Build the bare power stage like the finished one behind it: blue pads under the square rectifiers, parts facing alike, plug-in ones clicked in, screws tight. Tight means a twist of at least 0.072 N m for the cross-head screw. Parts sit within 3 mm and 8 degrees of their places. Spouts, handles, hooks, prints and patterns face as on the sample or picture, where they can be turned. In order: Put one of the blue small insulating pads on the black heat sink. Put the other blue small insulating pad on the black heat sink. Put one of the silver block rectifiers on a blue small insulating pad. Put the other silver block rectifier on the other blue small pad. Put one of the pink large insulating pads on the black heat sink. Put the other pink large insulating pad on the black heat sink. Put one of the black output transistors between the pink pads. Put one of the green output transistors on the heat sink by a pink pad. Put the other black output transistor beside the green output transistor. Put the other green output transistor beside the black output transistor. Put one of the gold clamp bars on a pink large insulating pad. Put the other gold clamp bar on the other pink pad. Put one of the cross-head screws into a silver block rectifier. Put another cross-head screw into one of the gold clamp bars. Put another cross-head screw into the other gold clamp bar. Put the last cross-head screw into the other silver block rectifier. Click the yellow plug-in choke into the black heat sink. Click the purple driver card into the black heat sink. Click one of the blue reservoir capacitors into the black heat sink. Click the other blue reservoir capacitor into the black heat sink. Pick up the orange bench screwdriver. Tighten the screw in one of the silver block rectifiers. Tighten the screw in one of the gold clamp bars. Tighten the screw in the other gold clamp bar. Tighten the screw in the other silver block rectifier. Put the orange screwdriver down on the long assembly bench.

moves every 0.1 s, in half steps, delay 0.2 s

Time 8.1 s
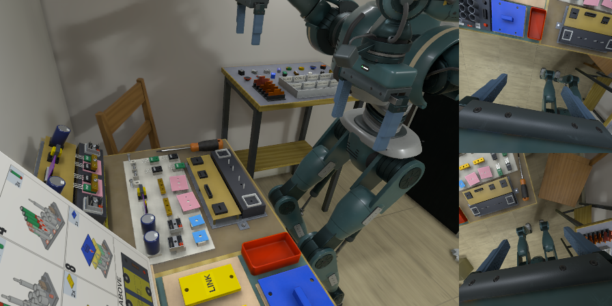C534 R514552466499600499469500595110e524510539 L560566370500600501470499595110e634511352

hold
R500494500 L500494500
R500480500e500482500 L500480500e500482500
R500464500e500464500 L500464500e500464500
R500454500e500456500 L500454500e500456500
R500454500e501456498 L500454500e499456502
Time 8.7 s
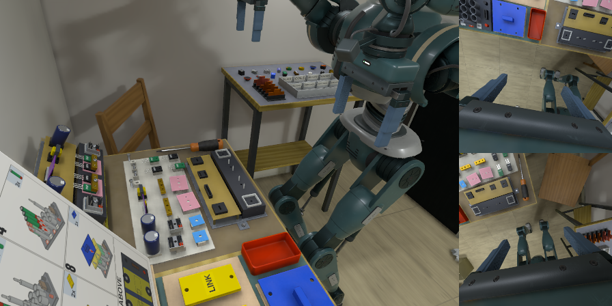C534 R514548466499600499469500595110e524509539 L560563370500600501470499595110e634509352

R500458500e500458500 L500458500e500458500
R500468500e497460501 L500468500e501460498
R500486500 L500486500
hold
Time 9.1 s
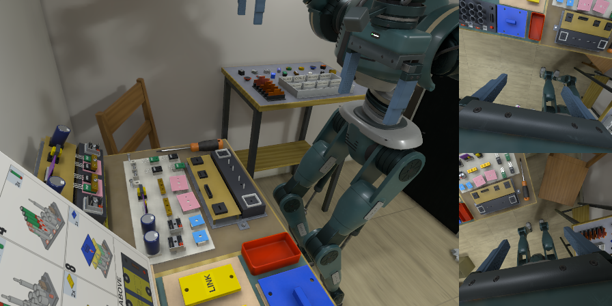C534 R514538466499600499469500595110e524499539 L560553370500600501470499595110e634500353

hold
R500498500
hold
hold
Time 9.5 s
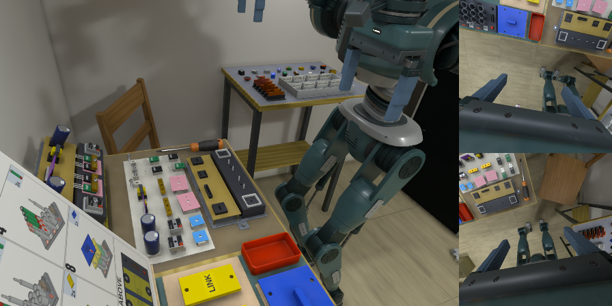C534 R514538466499600499469500595110e524497539 L560552370500600501470499595110e634497352

B502503500
B507508501
B513514502
B518520503
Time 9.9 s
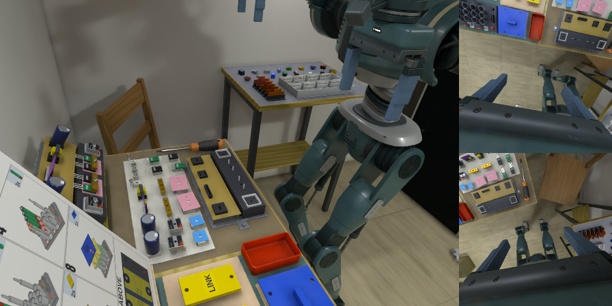C534 R514538466499600499469501595110e524497539 L560552370500600501470499595110e634497352

B522525504
B525529505
B528532505
B530534505
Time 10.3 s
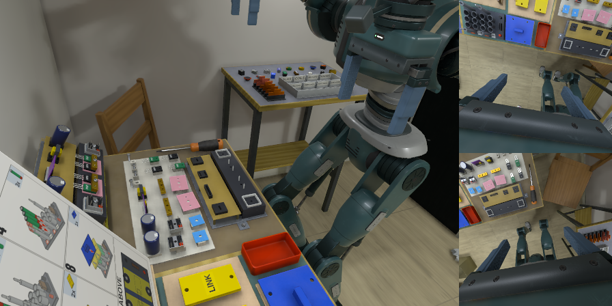C534 R509538453499600499468501595110e519497528 L556552357500600501469499595110e630497342

B531535505
B530534505
B528533505
B526530505
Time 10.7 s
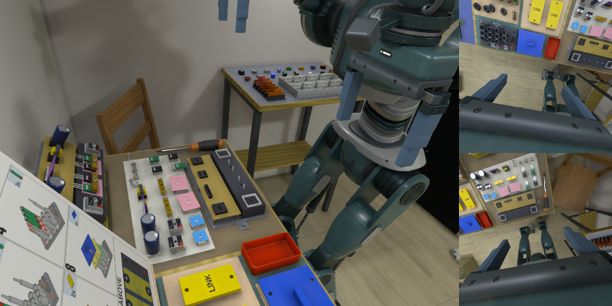C534 R501538433499600499467500594110e510497509 L550552338500600501467499595110e625497324

B523527504
B519522503
B514516503
B510510502
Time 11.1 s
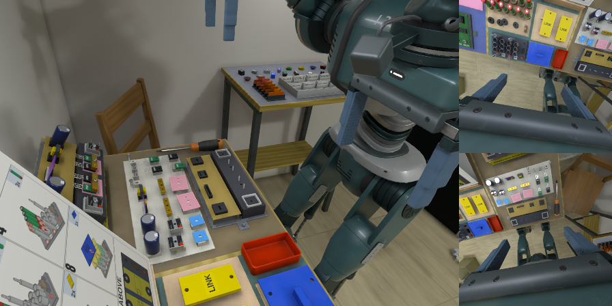C534 R495538415499600500466500594110e503497490 L545552321500600501466499594110e620497308

B504505501
hold
hold
hold
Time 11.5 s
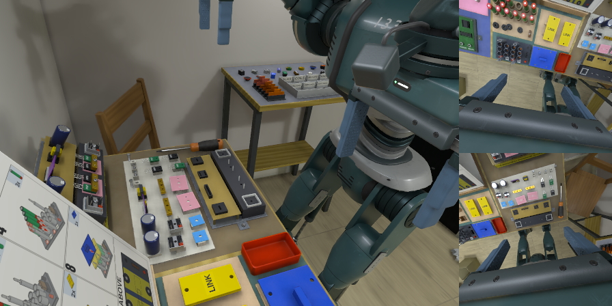C534 R493538410500600499465500594110e500497483 L544552316500600501466499594110e618497301

hold
hold
hold
R499506510
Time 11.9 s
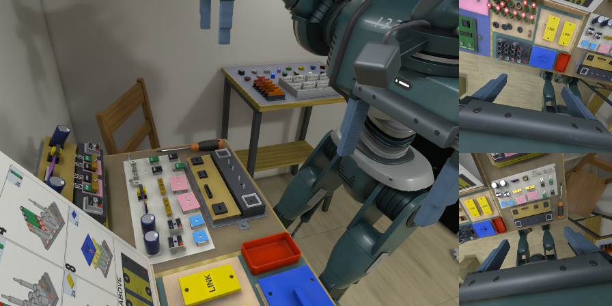C534 R493538410499600499465500594110e500497483 L544552316500600501466499594110e618497302

R497514524
R494524544
R491534562
R488542576
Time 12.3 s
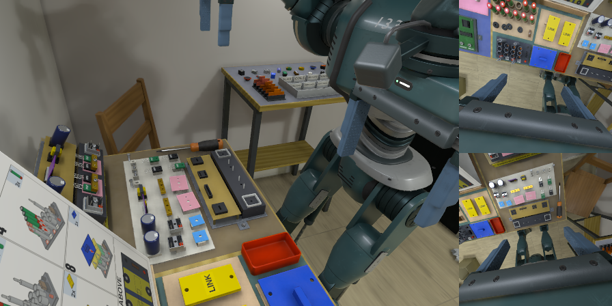C534 R493540414499600499465500594110e500498486 L544552316500600501466499594110e618497302

R490546583e512534581
R489548587e518536583
R489548587e521542580
R489550587e525548579
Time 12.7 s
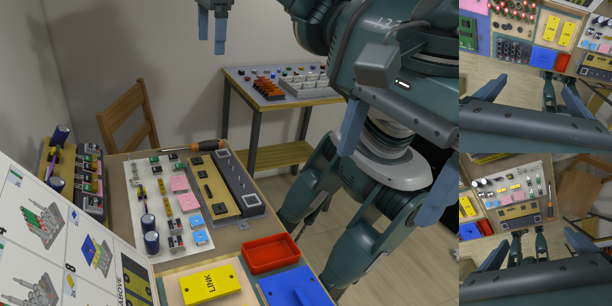C534 R491549431499600499465501594110e501505502 L544552316500600501466499594110e618497302

R487548586e533546575
R487548586e538546571
R489548587
R489548587
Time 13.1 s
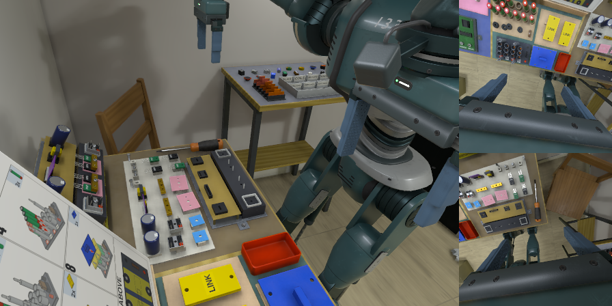C534 R489560450499600499465501594110e507515520 L544552316500600501466499594110e618497301

R487548586
R487548586
R490548585
R492546579
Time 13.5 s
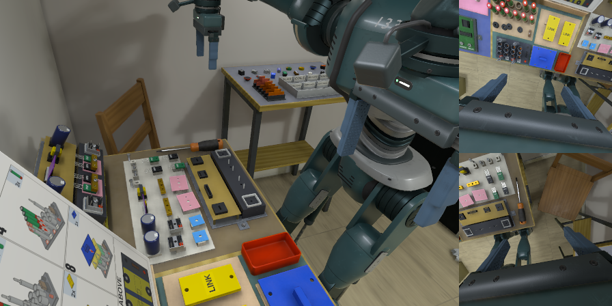C534 R486571469499600499465501594110e518526534 L544552316500600501466499594110e618497301

R490540570
R492526550
R497516530
R498508512
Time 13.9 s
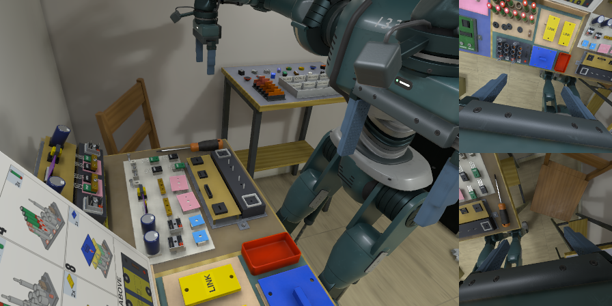C534 R485581486499600499465500594110e530535543 L544552316500600501466499594110e618497301

hold
hold
hold
L500502500
L502504501
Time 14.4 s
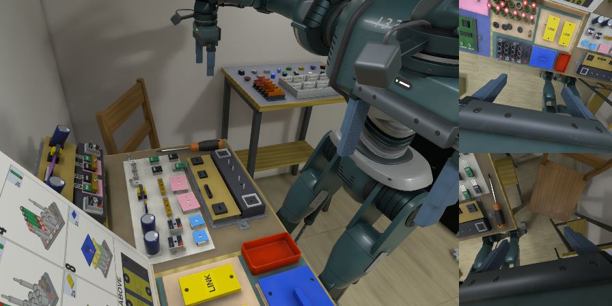C534 R484582488499600500465500594110e533537544 L544552316500600501466499594110e618497301

L504510501503500499500
L504514499504500499500e504504499
L506520500506498500500e509504499
L508524502506498500500e509506497
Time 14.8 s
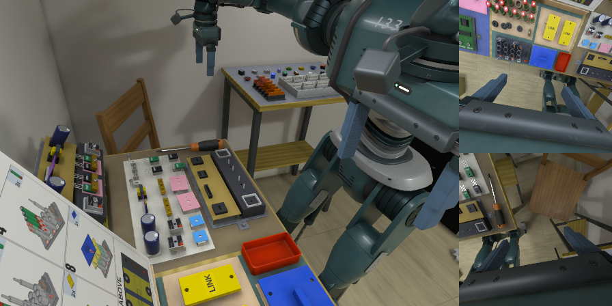C534 R484582488499600500465500594110e533537544 L545554316500600502466498594110e618498301

L510530503508500501500e509510497
L511536504508500501500e511512497
L513538506510498501500e514514496
L514542509513498500500e514516494
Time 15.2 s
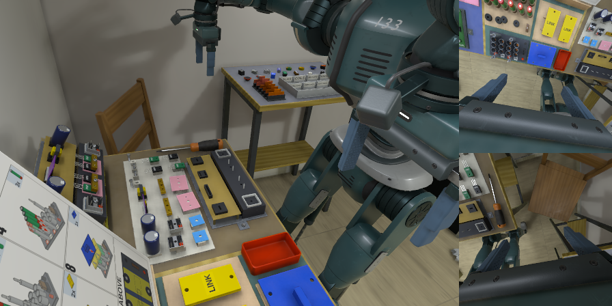C534 R484582488499600500465500594110e533537544 L546560316500600508465493593110e620499301

L504544495508500507500e517522493
L485540474500504521500e524530491
L472540462495506530500e526538490
L467542460494508532500e525542489
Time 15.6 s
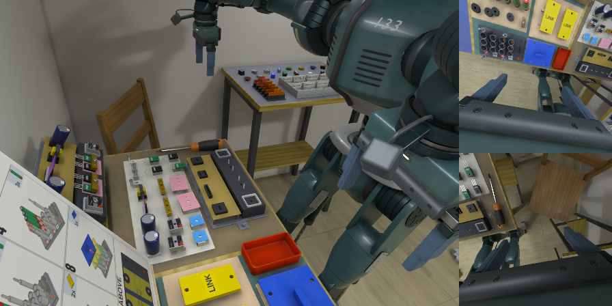C534 R484582488499600500465500594110e533537544 L548569316495599514465485593110e623503299

L462544463492512533500e523548488
L457542470489516534500e518550489
L455544477488518536500e518554489
L450542486486522538500e510558488
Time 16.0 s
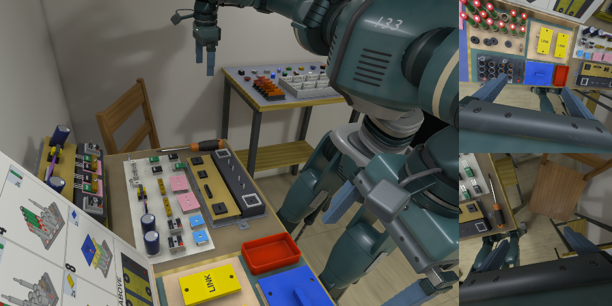C534 R484582488499600500465500594110e533537544 L540578308472595511476483596110e629512297

L446538498485524539500e507558490
L439538512485528541500e499562489
L435532527482534543500e491562489
L433526546480538544500e482560490
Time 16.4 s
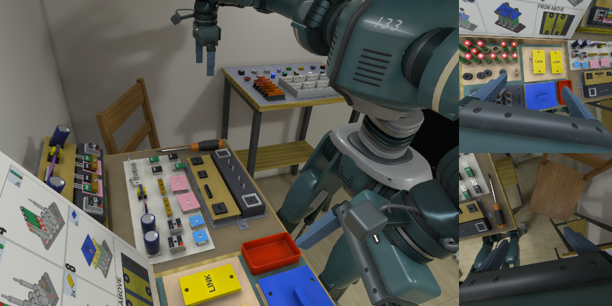C534 R484582488499600500465500594110e533537544 L528587306447584509498488599110e631525294

L432514562479540546500e480562491
L422488561470544555500e471560491
L409454549453548567500e463550492
L406428544441548572500e456542492
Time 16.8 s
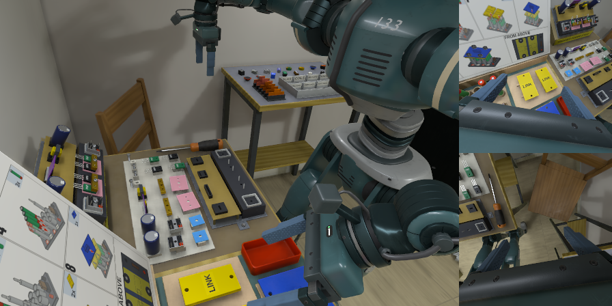C534 R484582488499600500465500594110e533537544 L513592317424563517528509596110e627540292

L418424554435548574500e449538494
L434426561431548572500e451536497
L448428570424546572500e448534500
L462436578422544574500e445530501
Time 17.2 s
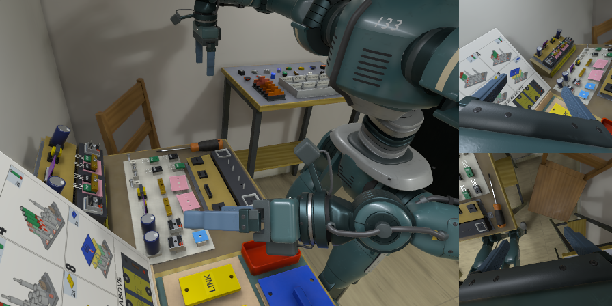C534 R484582488499600500465500594110e533537544 L494577329408525530539566564110e617550291

L475446591419546575500e442526503
L489462599420546573500e439522506
L502478606422546574500e439518508
L514494607424546574500e439510508
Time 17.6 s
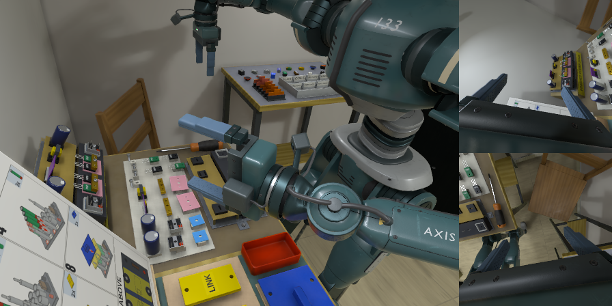C534 R484582488499600500465500594110e533537544 L487564348417498555500600504110e605556291

L523510606426548573500e438508510
L530526598427550571500
L533544586428552569500
L533556574431554566500
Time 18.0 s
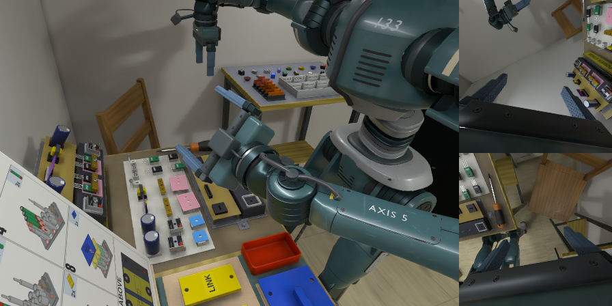C534 R484582488499600500465500594110e533537544 L491564371445497583441572463110e591559293

L532566558434554563500
L530574543435556559500
L526576525437556553500
L518576508441554548500
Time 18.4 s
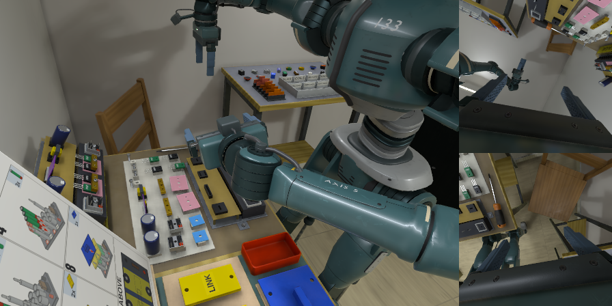C534 R484582488499600500465500594110e533537544 L499577386478524595404512474110e578559297

L511574493442554544500
L504568480445552541500
L499562470447550535500
L493554462449548530500
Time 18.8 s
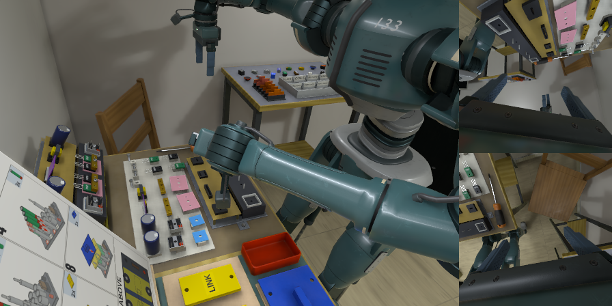C534 R484582488499600500465500594110e533537544 L502593387500560580406473520110e567555301

L487544456450546526500e464480522
L484534453453542523500e468484521
L480524452456538520500e473484519
L479518453459534516500
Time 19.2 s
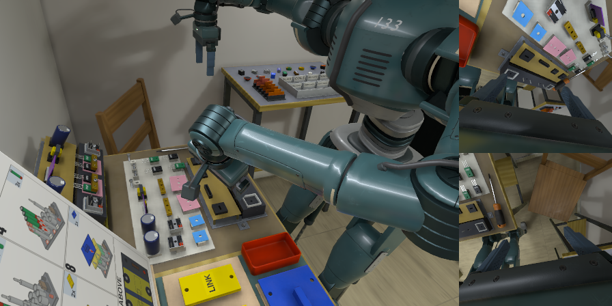C534 R484582488499600500465500594110e533537544 L500605378507586550428469563110e558551306

L479512455462530513500
L481504460467524511500
L482500465472522508500e486490512
L483500469475518505500e485496514
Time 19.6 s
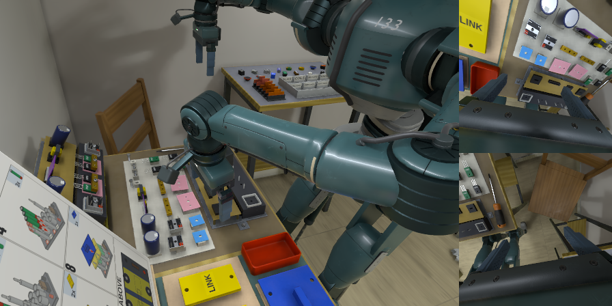C534 R484582488499600500465500594110e533537544 L496608368504598521450484585110e553546310

L485498476480514504500
L490496480484510503500
L494498487491506503500
L496498492495504503500
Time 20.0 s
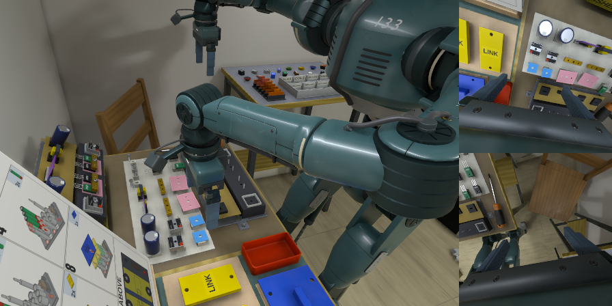C534 R484582488499600500465500594110e533537544 L492608362502600504462497593110e549544313

hold
hold
L500502500500500500460
L500512500500500500460
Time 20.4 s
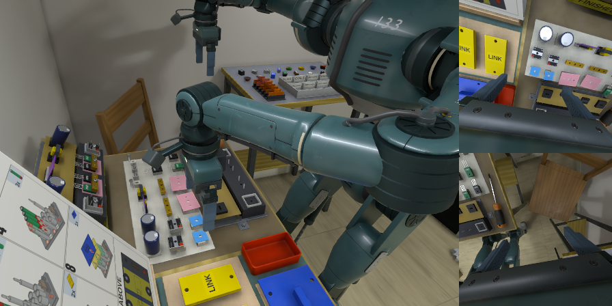C534 R484582488499600500465500594110e533537544 L491607361500600500465500594110e549543313

L502526501500500500460
L503548499500498500460
L501564498500498500460
L501564498500500500460
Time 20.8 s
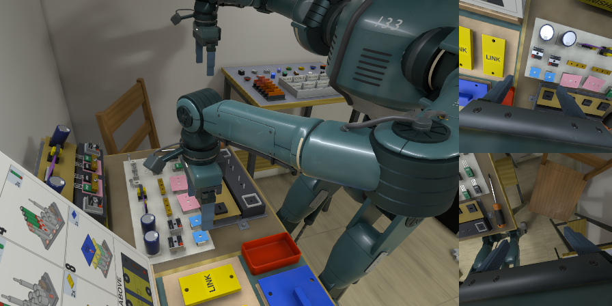C534 R484582488499600500465500594110e533537544 L492611361500600500465500594083e549544313

L501554498500500500465
L502536501
L500520500
L500510500
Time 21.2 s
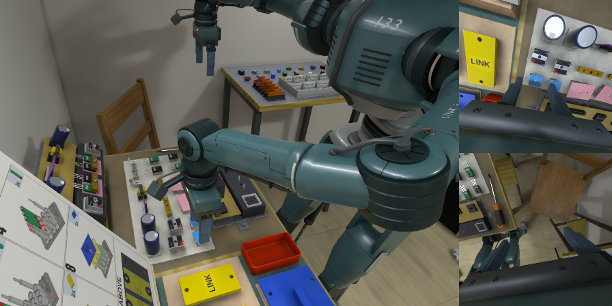C534 R484582488499600500465500594110e533537544 L492624360501600500464500593047e549551315

hold
hold
L500504500
L500510500
L500512500
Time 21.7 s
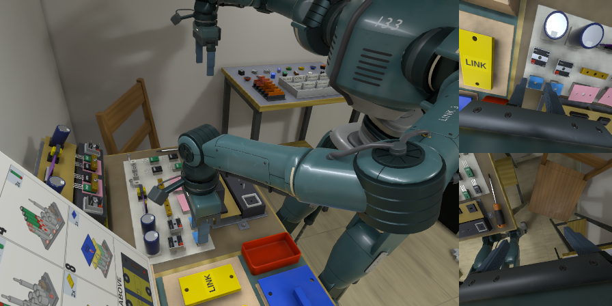C534 R484582488499600500465500594110e533537544 L492626360501600500464500593035e549552315

L500510500
L500508500
hold
hold
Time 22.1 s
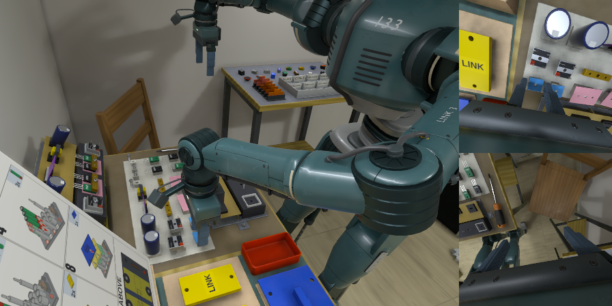C534 R484582488499600500465500594110e533537544 L492629360501600500464500593035e549553316

L500500500500500500491
hold
hold
hold
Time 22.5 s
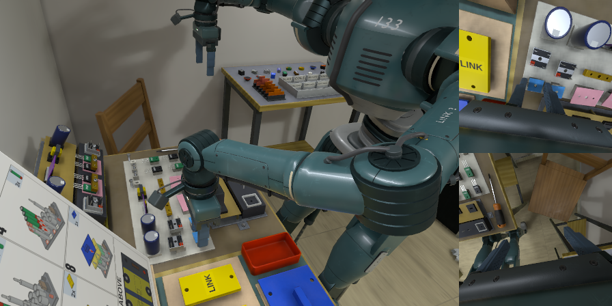C534 R484582488499600500465500594110e533537544 L492629360501600500464500593032e549554316

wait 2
L503490503
L512478510
L529472526
L547472542500502500500
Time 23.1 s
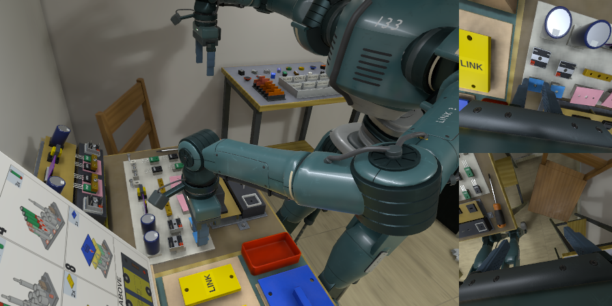C534 R484582488499600500465500594110e533537544 L492628361501600500464500593028e549553315

L562472555
L570478562
L572482565
L570486564500502500500
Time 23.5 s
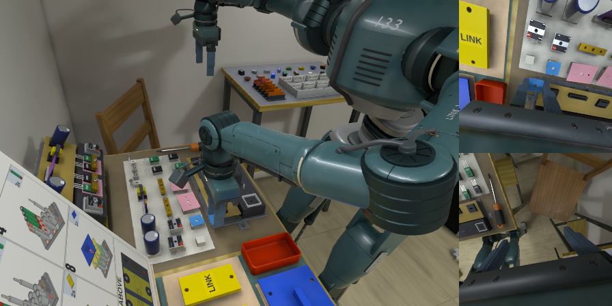C534 R484582488499600500465500594110e533537544 L502622369500600500465500594028e550551313

L559494552
L546502540
L524512522501500498500
L508516509
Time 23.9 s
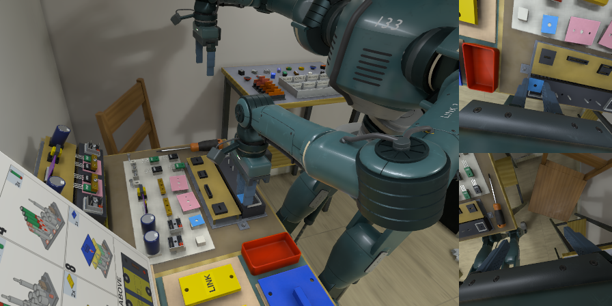C534 R484582488499600500465500594110e533537544 L517619382500600500466500594028e549551315

L501512503
L500504500
hold
hold
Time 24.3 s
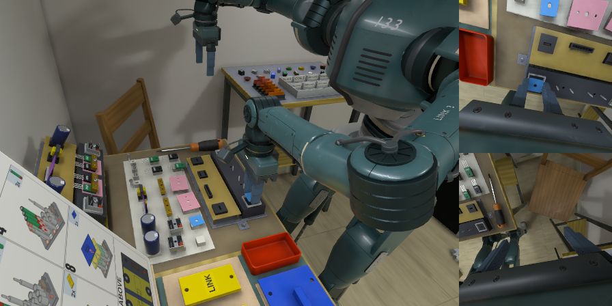C534 R484582488499600500465500594110e533537544 L520622385500600500466500594028e548553316

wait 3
L500504500
L500506500
L500508500
L500508500
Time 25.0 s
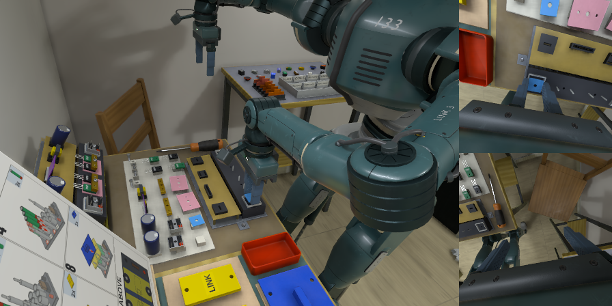C534 R484582488499600500465500594110e533537544 L520622385501600500466500594028e548553316

hold
hold
hold
L500500500500500500505
hold
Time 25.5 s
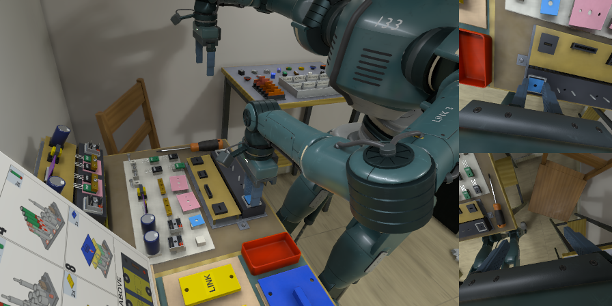C534 R484582488499600500465500594110e533537544 L520623385501600500466500594028e548554317

hold
hold
L496496499
L492488498
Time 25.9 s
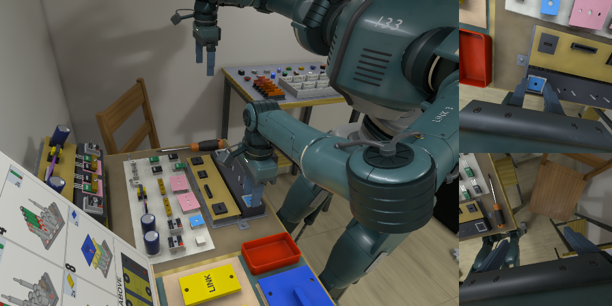C534 R484582488499600500465500594110e533537544 L520623385501600500466500594033e548554317

L480484491
L458488480500496500500
L438494472500494500504
L425500466500492500500
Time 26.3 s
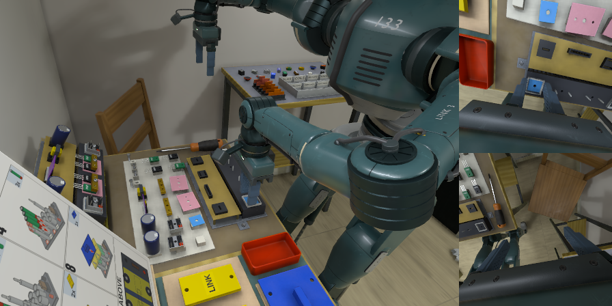C534 R484582488499600500465500594110e533537544 L517621383501600500465500594033e548553316

L417504463500492500500
L419508464500492500500
L428514469500494500500
L445520476499496502500
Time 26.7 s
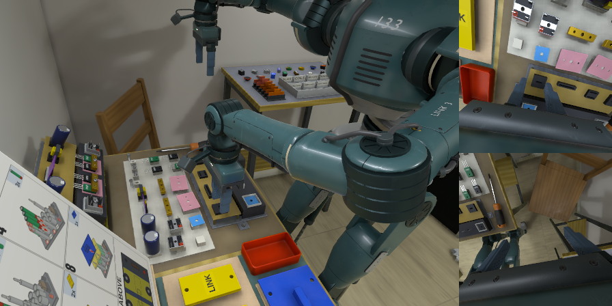C534 R484582488499600500465500594110e533537544 L500621376501600500460500592037e546552318

L466520483499496502500
L484518491
L496514499
hold
